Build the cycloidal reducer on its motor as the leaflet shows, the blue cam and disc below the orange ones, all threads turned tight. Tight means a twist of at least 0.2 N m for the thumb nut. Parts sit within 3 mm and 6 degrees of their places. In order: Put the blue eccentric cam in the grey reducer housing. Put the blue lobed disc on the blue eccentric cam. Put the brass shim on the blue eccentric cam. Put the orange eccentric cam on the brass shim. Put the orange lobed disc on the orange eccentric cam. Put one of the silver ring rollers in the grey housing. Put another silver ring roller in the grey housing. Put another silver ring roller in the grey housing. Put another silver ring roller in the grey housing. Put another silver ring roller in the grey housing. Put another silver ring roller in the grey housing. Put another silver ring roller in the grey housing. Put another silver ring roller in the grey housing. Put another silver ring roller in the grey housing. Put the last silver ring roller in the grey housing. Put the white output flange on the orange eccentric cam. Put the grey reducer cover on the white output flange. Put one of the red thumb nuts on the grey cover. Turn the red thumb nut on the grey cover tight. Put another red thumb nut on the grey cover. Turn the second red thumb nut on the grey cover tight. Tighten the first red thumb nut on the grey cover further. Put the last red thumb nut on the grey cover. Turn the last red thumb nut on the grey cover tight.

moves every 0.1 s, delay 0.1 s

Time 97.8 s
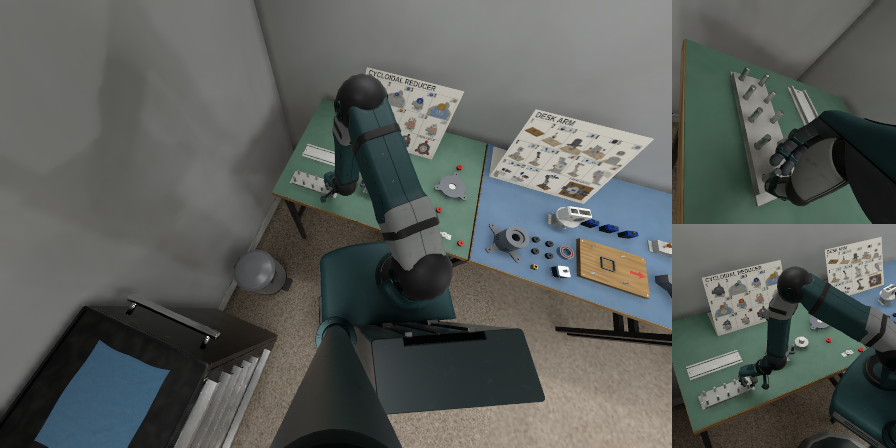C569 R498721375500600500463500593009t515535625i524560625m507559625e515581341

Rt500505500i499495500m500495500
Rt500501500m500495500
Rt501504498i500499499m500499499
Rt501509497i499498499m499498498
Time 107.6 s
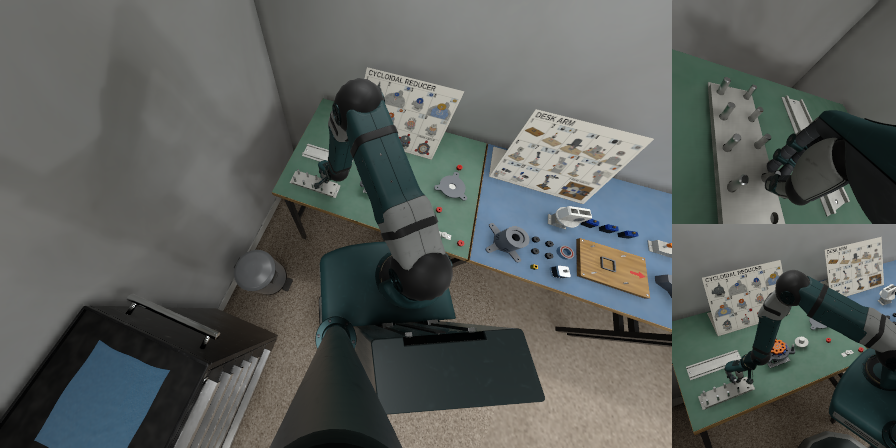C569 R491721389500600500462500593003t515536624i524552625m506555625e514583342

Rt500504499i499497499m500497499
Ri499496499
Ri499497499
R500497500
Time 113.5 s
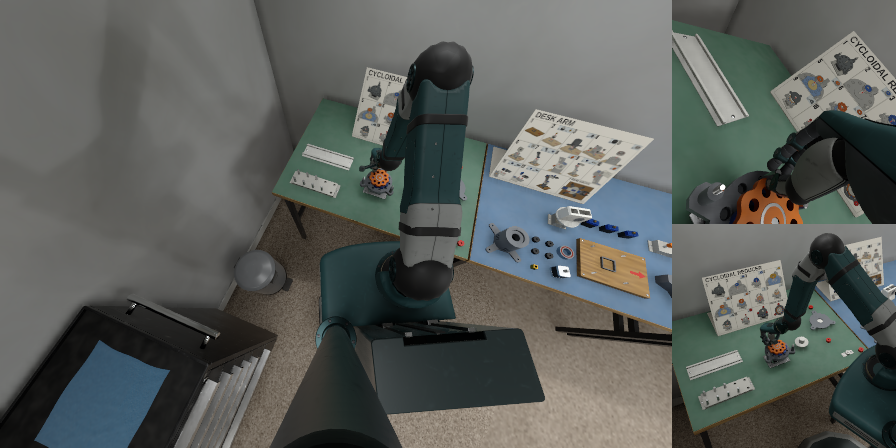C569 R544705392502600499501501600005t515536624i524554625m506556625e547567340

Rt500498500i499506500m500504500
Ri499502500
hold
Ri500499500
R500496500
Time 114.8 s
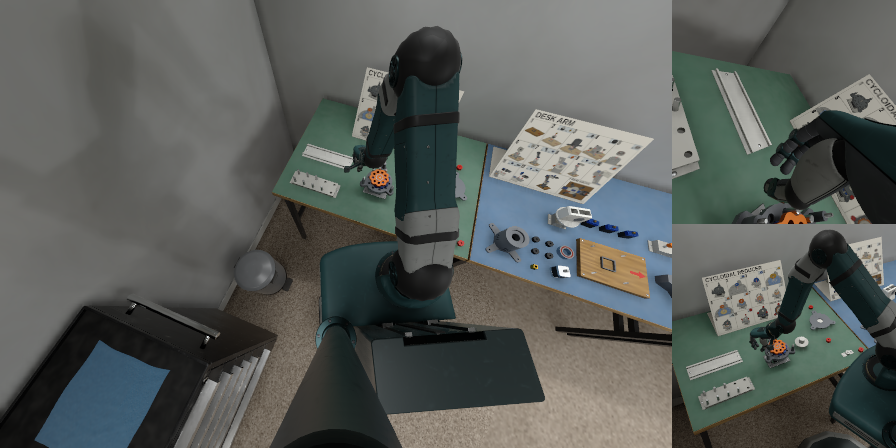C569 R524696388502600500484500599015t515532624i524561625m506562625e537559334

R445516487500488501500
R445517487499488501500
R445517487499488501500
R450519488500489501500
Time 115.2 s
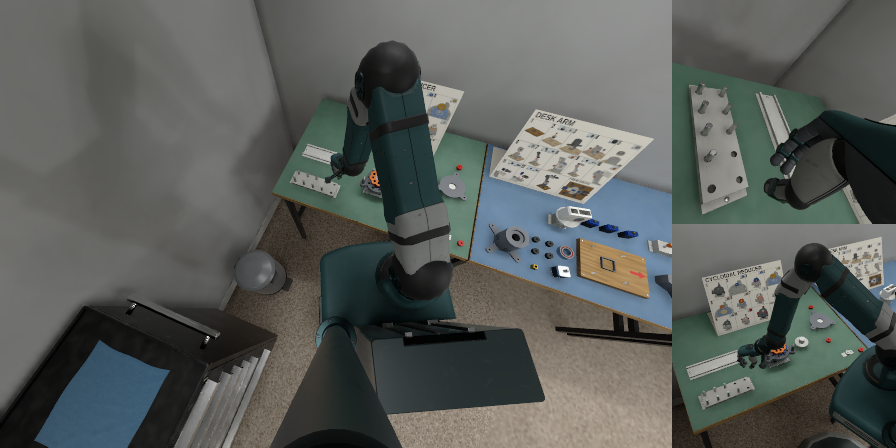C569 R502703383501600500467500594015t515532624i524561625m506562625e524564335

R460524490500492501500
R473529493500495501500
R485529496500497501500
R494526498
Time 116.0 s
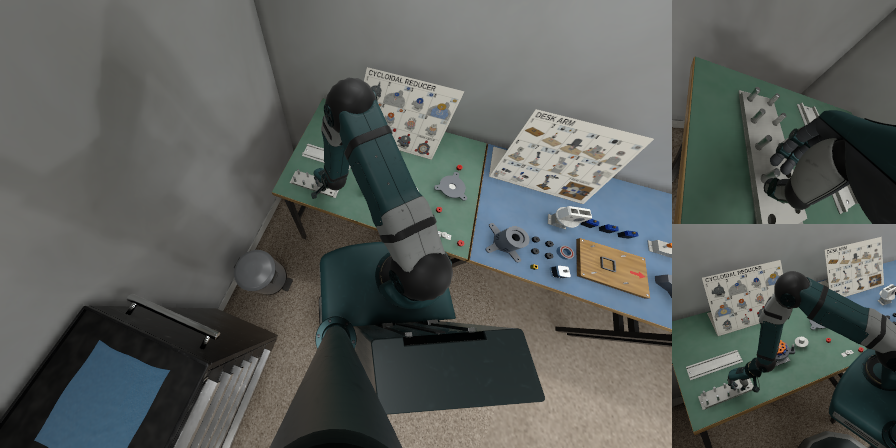C569 R487721379500600500457500590015t515532624i524561625m506562625e510581339

hold
R500500500
Rt500504500i500495500m500496500
hold
Ri500494500m500496500
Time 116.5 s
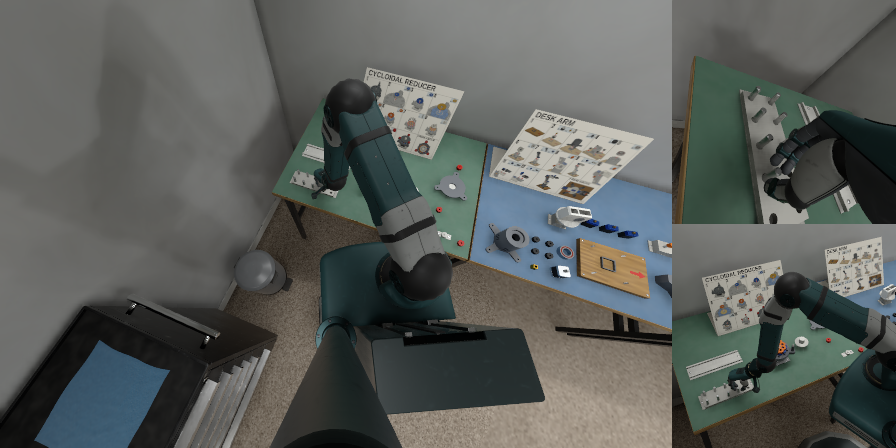C569 R487721379500600500457500590014t515532624i524561626m506561625e510582339

Rt500503500i500494500m500496500
Rt500503500i500494500m500496500
Rt500503500m500496500
Rt499500500i500498499m501500500
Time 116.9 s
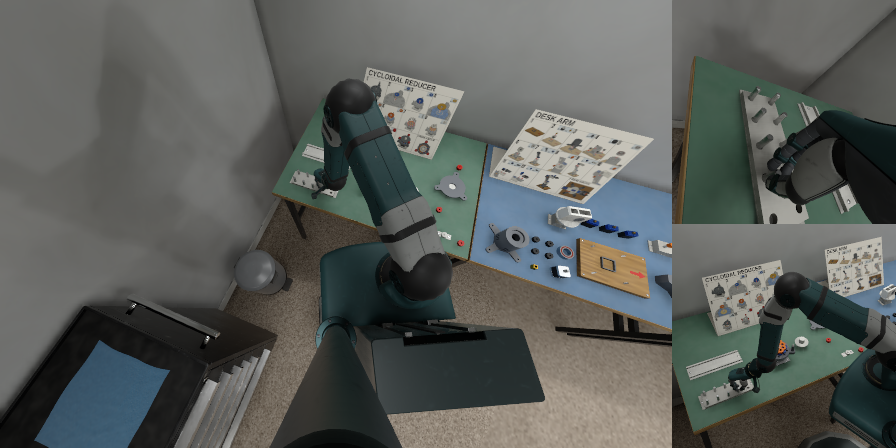C569 R487721379500600500457500590004t515536624i524553626m506556625e510582339

Rt500504499i499497499m500499499
Rt501508497i499497498m500497498
Ri499497499
Ri499496499m500496499
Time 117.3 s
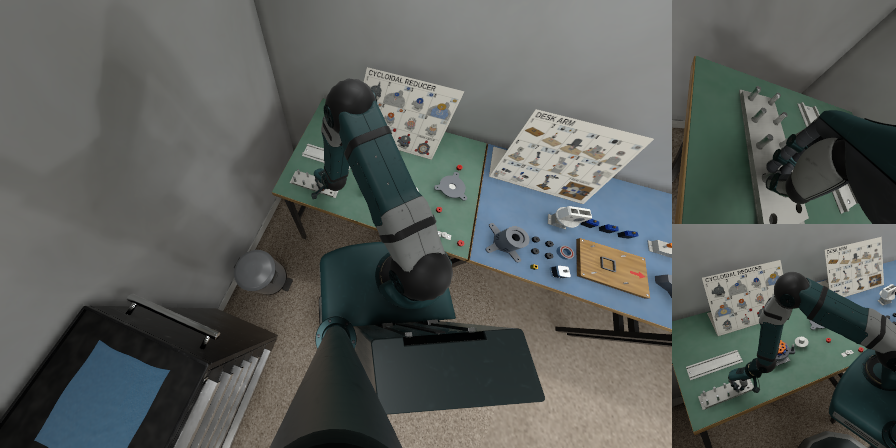C569 R487721379500600500457500590002t515537624i524552625m506556625e510582339

Rm500495498
hold
hold
R500498500
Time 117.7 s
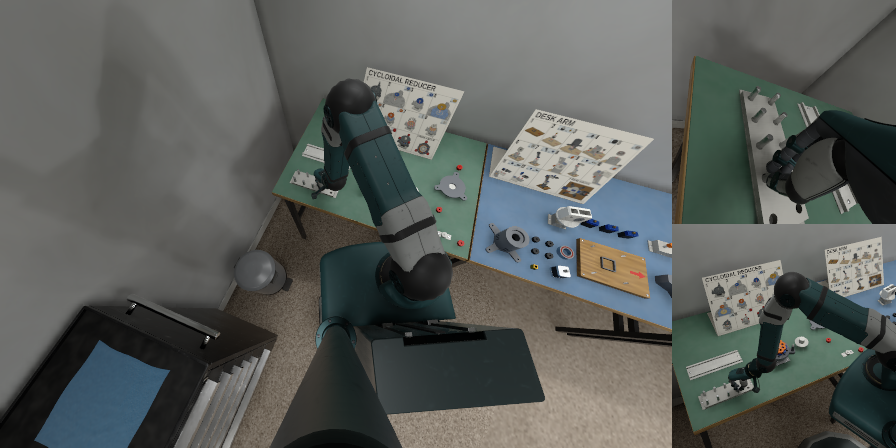C569 R487721379500600500457500590000t516538624i524551626m507555625e510582339

R500494500
R501489500
R501484500
R506477501500501500500
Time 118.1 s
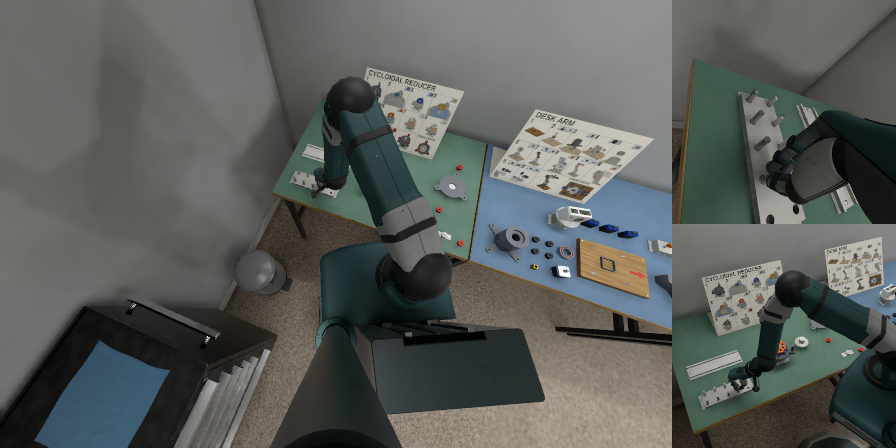C569 R487719379500600500457500590000t516538624i524551626m507555625e511580339

R517468501500504500500
R530463503500507500500
R541463504500509500500
R547466504500510500500
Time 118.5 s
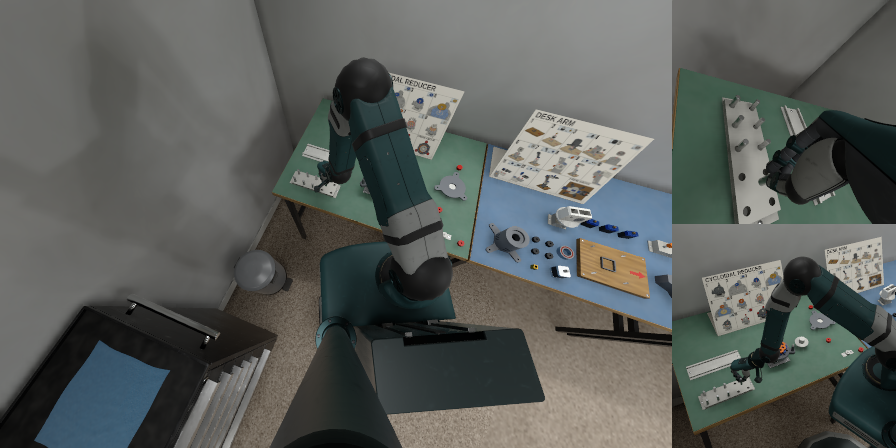C569 R494707379500600500462499592000t516538624i524551626m507555625e516569335

R551469504499511500500
R553472505499512500500
R555474505500513500500
R557480505500513500500
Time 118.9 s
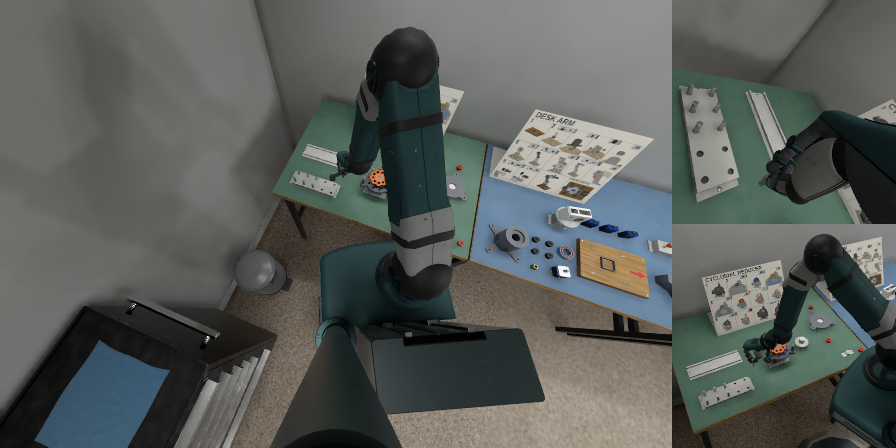C569 R513694381500600500477500597000t516538624i524551626m507555625e529557330

R560488505500514499500
R561496506499514499500
R562503506499515499500
R561507506500514500500
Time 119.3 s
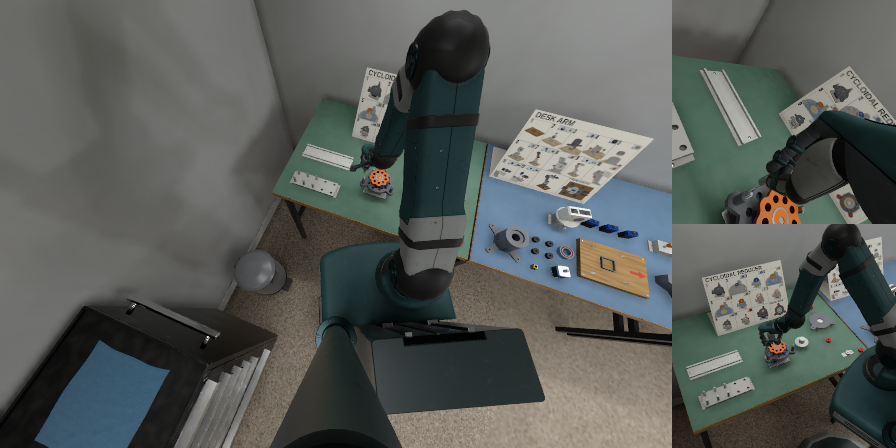C569 R535688383500600500496500600000t516538624i524551626m507555625e542552327

R558510505500513499500
R549512504500511499500
R533514502500507500500
R518513501500504500500
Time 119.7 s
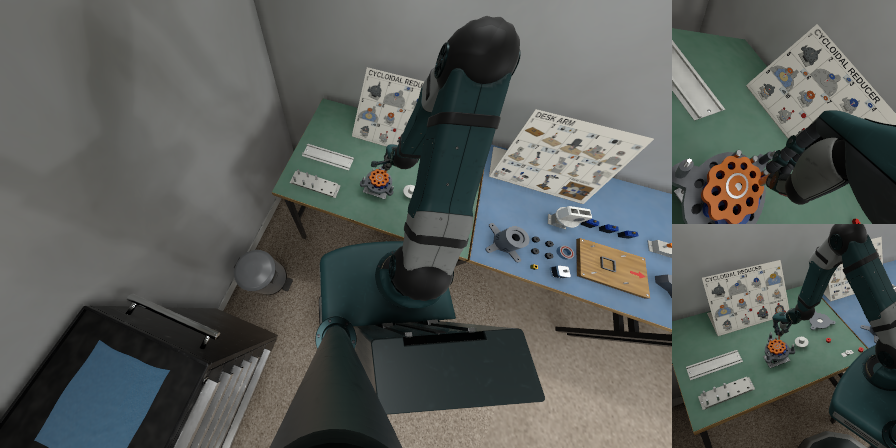C569 R557692385500600500514500599000t516538624i524551626m507555625e553555330

R508508500
hold
R502500500501500499500
hold
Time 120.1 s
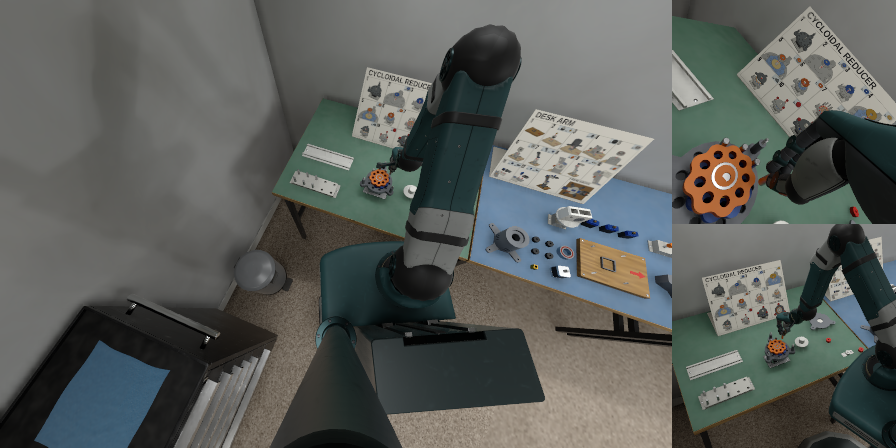C569 R561695385500600500518500598000t516538624i524551626m507555625e556558332

hold
hold
R500501500
R500503500501500499500t500506499i499498499
R500505501502499499500
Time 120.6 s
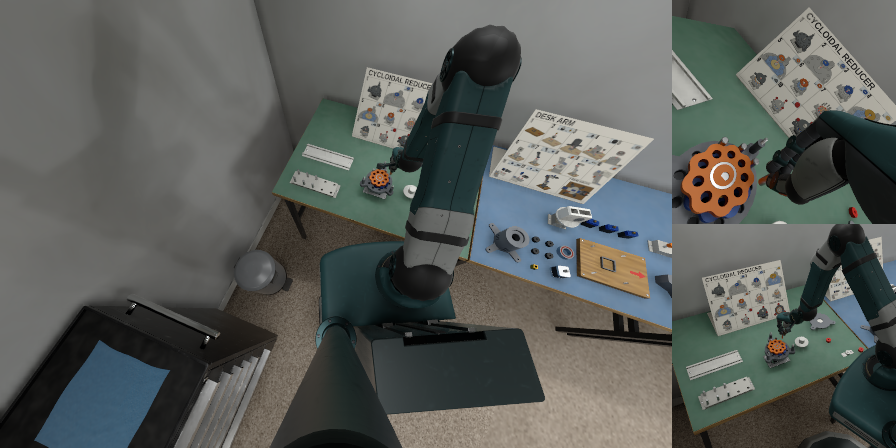C569 R562695385500600500517500598000t516538624i524551626m507555625e556558332

R500505501
R500505501
R500506500501500500500
R500506500
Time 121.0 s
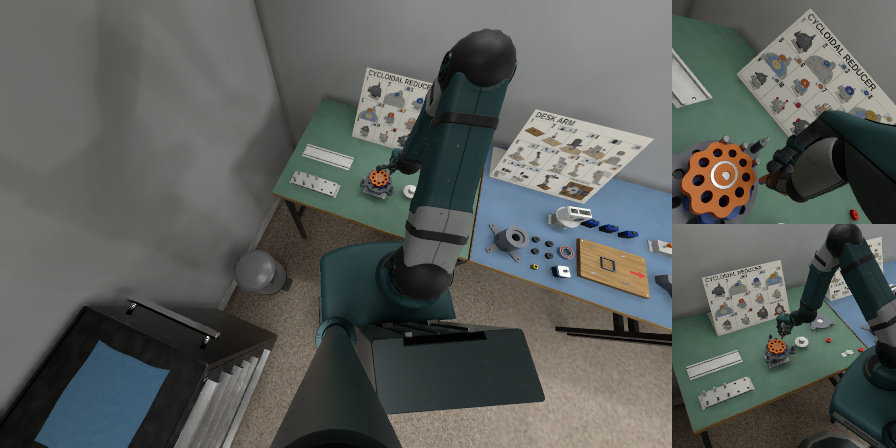C569 R562697386501600502517498599000t516538624i524551625m507555625e556560334

R500506500
R500506500
R500506500
R500505500
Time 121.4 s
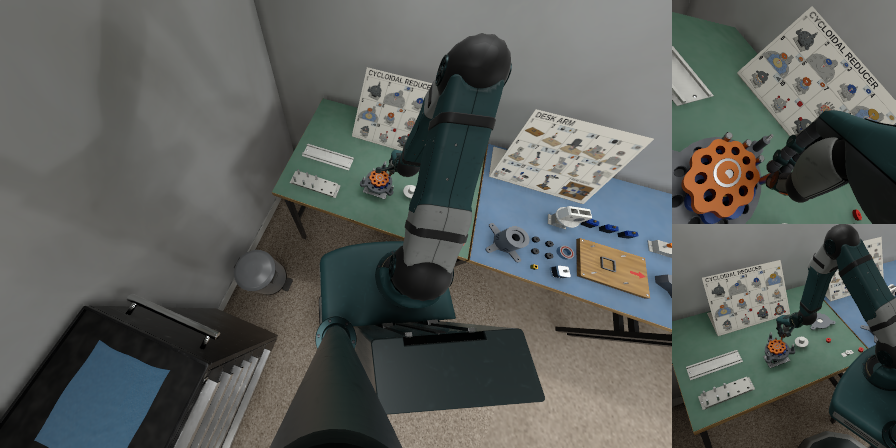C569 R562700386501600503517497599000t516538624i524551625m507555625e557562335

R500505500
R500506499
R500506499
R499505500
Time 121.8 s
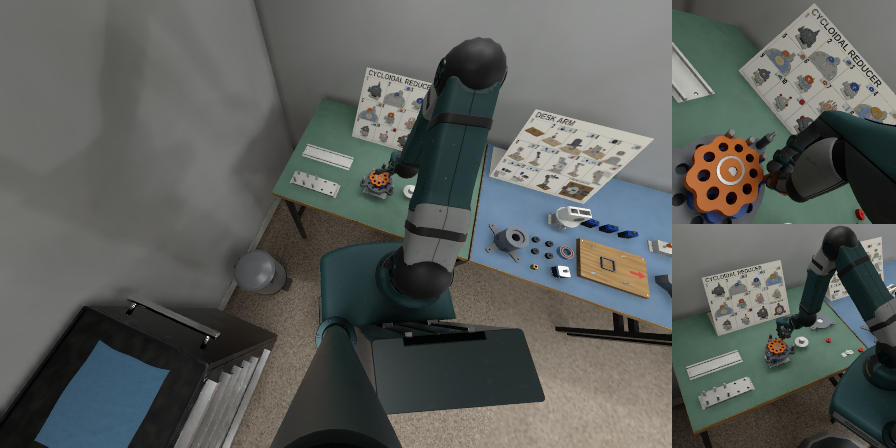C569 R562702386501600503517497599000t516538624i524551625m507555625e557564337

R499504500
R500503500
R500503500
hold
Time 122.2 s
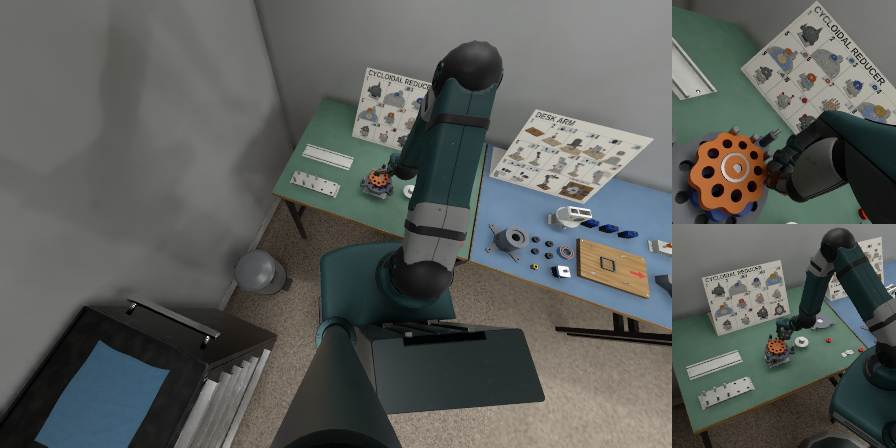C569 R562704386501600503517497599000t516538624i524551625m507555625e557566338

R500501500
hold
hold
Rt499504499i500499500m499497499
Rt500501500i500499500m500499500
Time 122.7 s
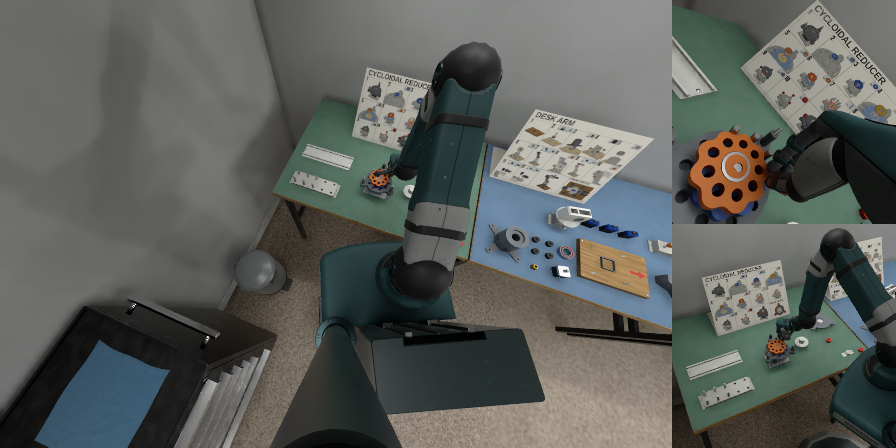C569 R562705386501600503517497599000t516538624i524551626m507555625e557566338

Rt500498500i500502500m500502500
Rt500496500i500504500m501504500
Rt500493499i500511500m500507499
Rt500494500i500512500
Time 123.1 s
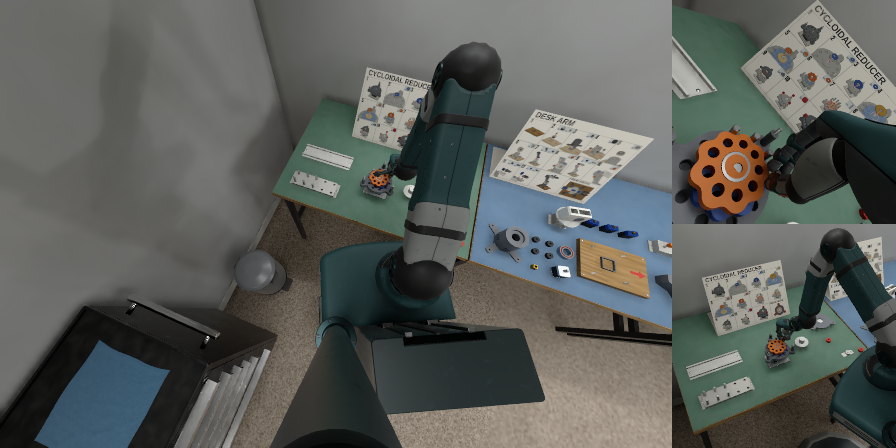C569 R562705386501600503517497599006t516535624i524554626m507558625e557566338

Rt500498500i500507500m500503500
Ri500501500
hold
Rm500499500
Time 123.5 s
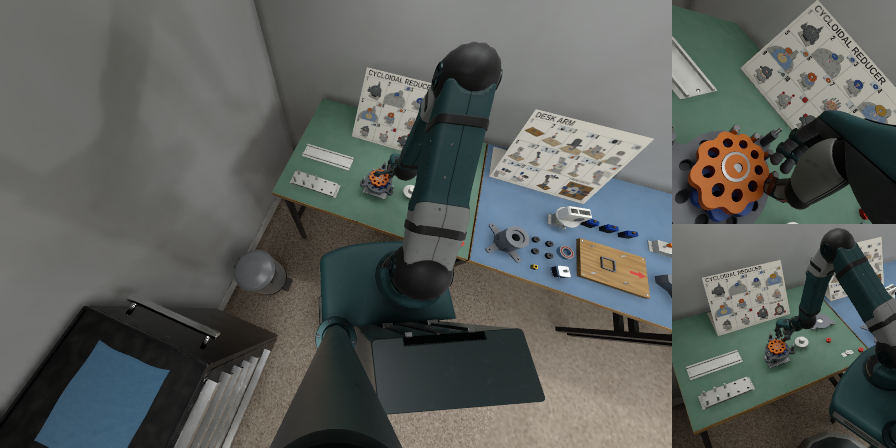C569 R562705386501600503517497599016t516532624i524562626m507562625e557566338

R499496500
R498488500500499500500
R488482501500497500500t499500500
R470480503499493500500
R452483505498489500500
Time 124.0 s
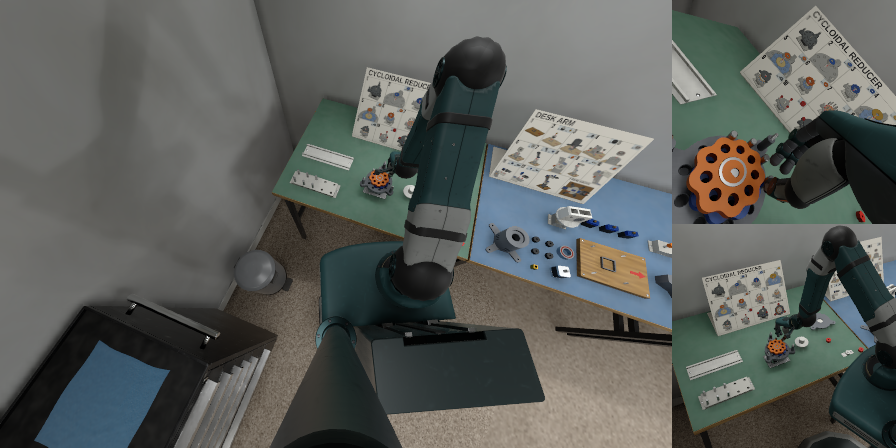C569 R560701386501600503515497599015t516532624i524561626m507562625e555563336

R442488506498486500500
R439493506498486500500
R438498506499486501500
R437503505499486501500
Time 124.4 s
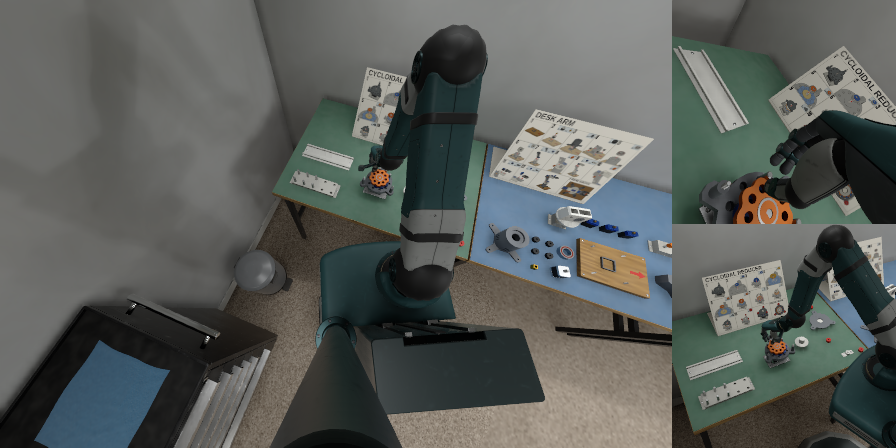C569 R539695388501600501497499600015t515532624i524561626m507562625e544558334

R437509505500486501500
R437513505500487501500
R438516505500488501500
R439516505500488501500
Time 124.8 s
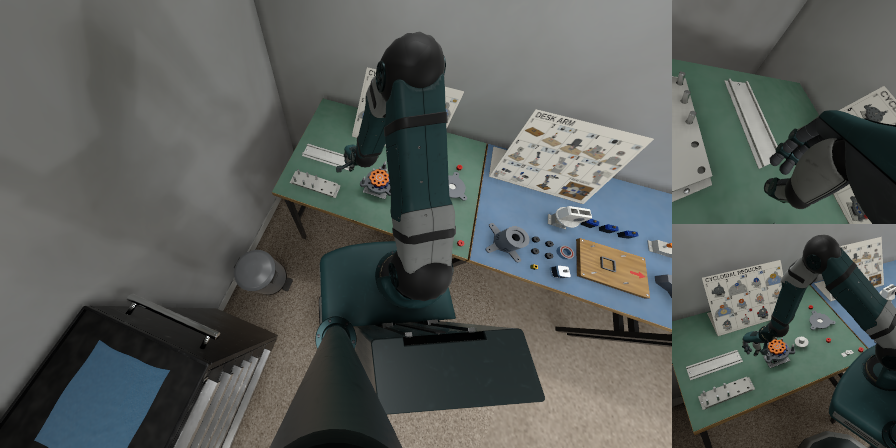C569 R515698390501600500478500598015t515532624i524561626m507562625e530562335

R438516505500488500500
R442518504500489501500
R449523503500491501500
R462527502501494501500
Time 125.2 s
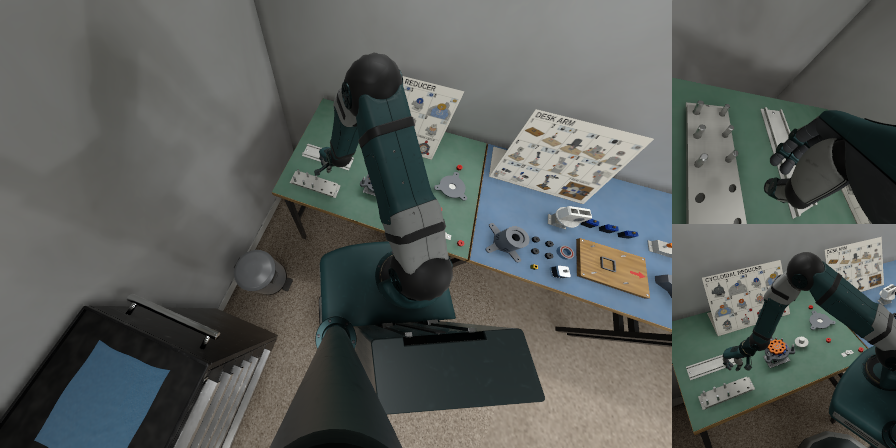C569 R491705392501600500463501593015t515532624i524561626m507562625e517570337

R479530501
R492529500500499500500
R497525499
R499517500
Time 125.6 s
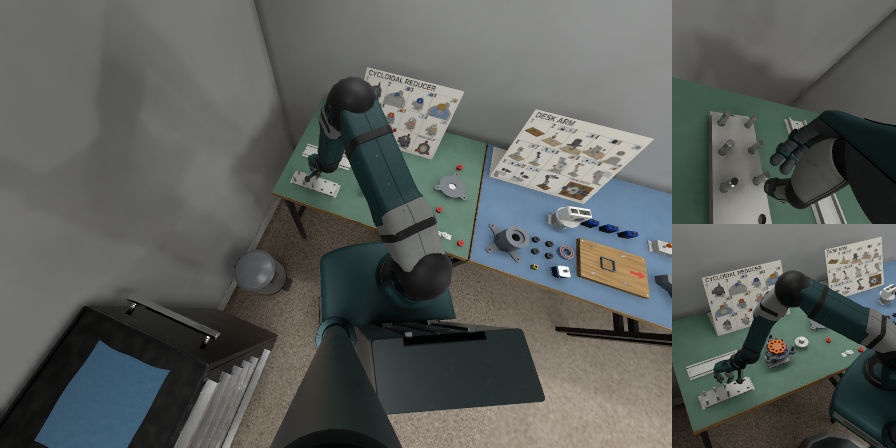C569 R481716393500600500457500590015t515532624i524561626m507561625e511582339

R500509500
hold
hold
hold
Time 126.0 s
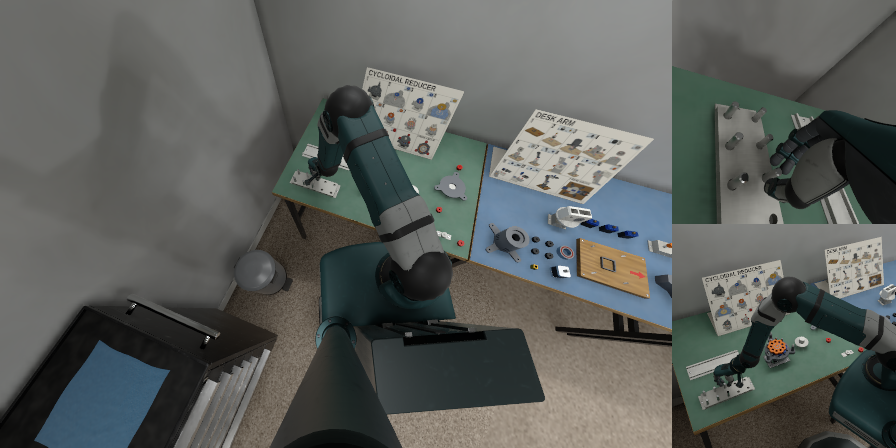C569 R481721393500600500457500590015t515532624i524561626m507561625e510586341

Rt500504500i500494500m500495500
hold
Rt500504500i500493499m500495500
Rt500504500i500493499m500495500
Rt500504500m500495500
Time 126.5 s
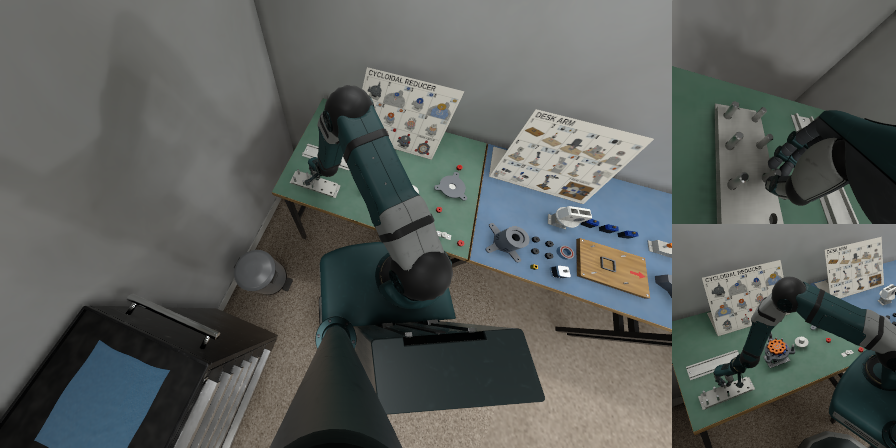C569 R481721393500600500457500590006t515535624i524556626m507557625e510586341

Rt500501500i499499500m500499500
R500500499t501505498i499500499m499499498
Rt501508497i499498499m499497498
hold
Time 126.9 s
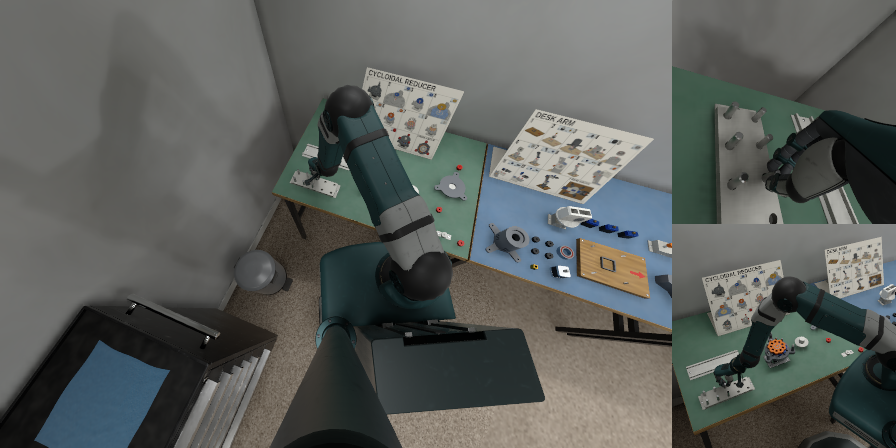C569 R481721393500600500457500590003t515536625i524553625m507555625e510586341

Ri499496499
Ri498495498
hold
R500498500
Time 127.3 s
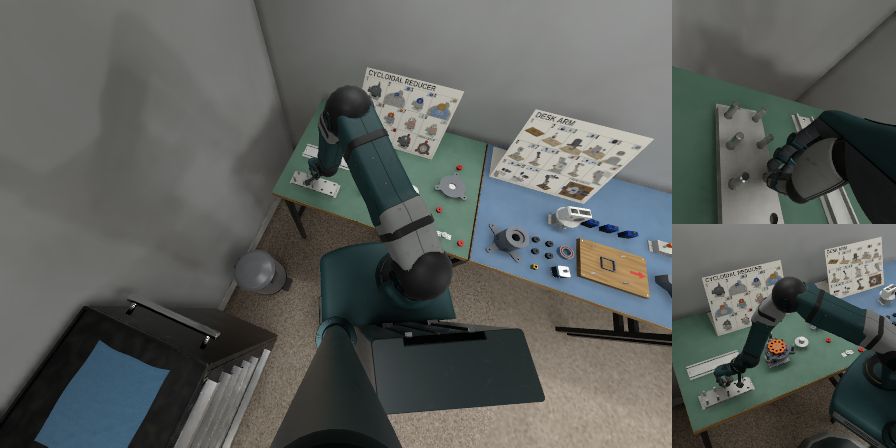C569 R481721393500600500457500590001t515538624i524553625m506554625e510586341

R500494500
R500489500
R501484500
R506478500500501500500
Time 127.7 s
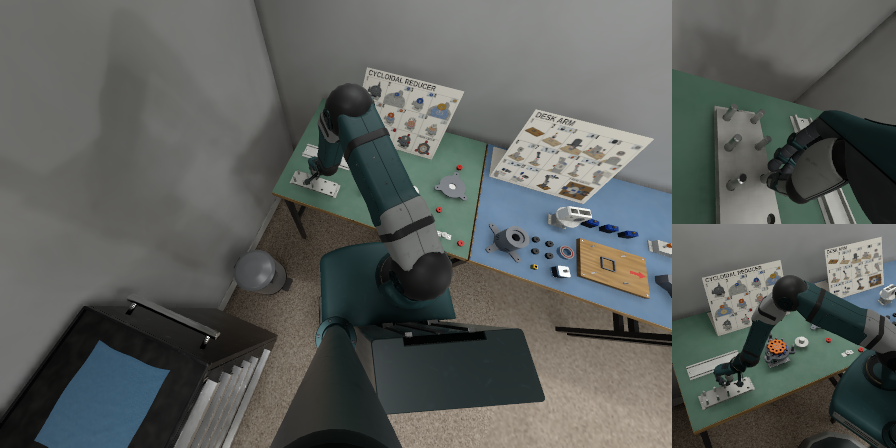C569 R481719393500600500457500590001t515538624i523553625m506554625e510584340

R518471498500503500500
R531466496500505500500
R542468495500508500500
R549472495500509500500
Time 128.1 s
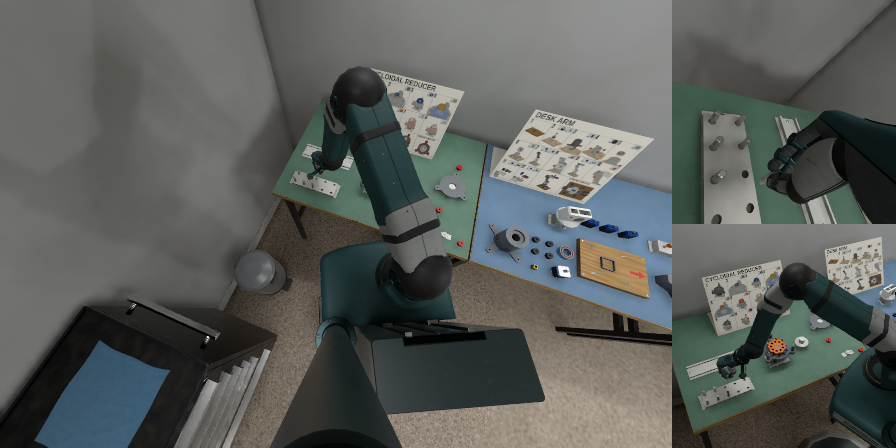C569 R487708392500600500461500592001t515538624i523553625m506554625e515573337

R552474495500510500500
R553475494500511500500
R554475494499511500500t500506499
R555477494499511499500
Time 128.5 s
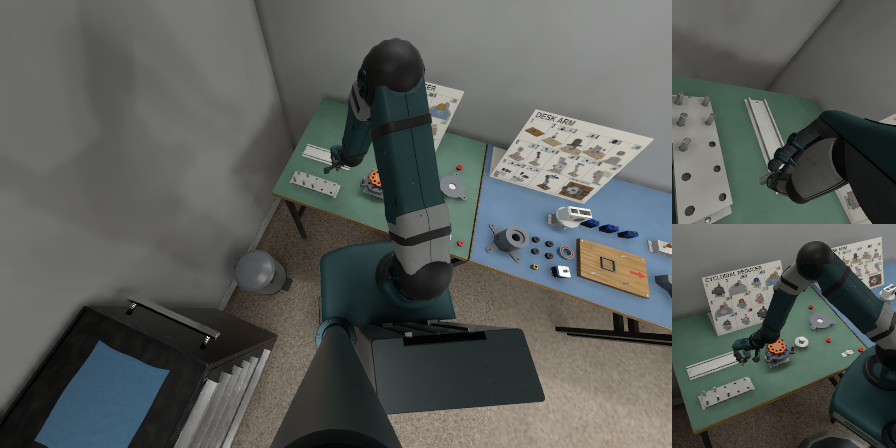C569 R507697390499600501474499597001t515538624i523553625m506554625e526562334

R556481495500512499500
R556489495500512500500
R554499495500512500500
R543509495499510499500
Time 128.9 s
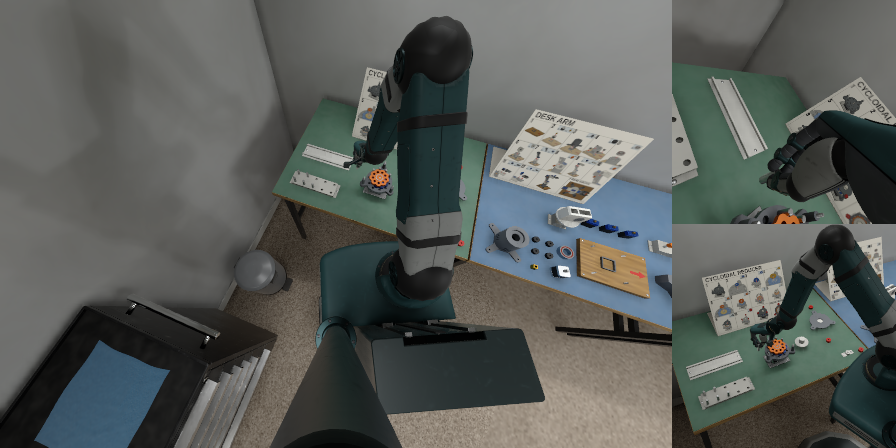C569 R528689387500600501490499600001t515538624i523553625m506554625e538554329

R525517497
R510516500
R503510500
hold
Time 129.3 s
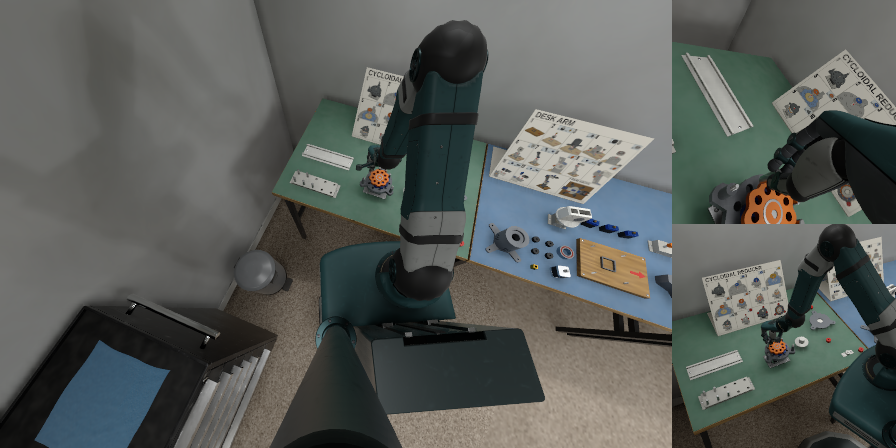C569 R539694386500600500499500600001t514538624i523553625m506554625e544557332

hold
hold
R500501501
R500503502499500500500t500506498
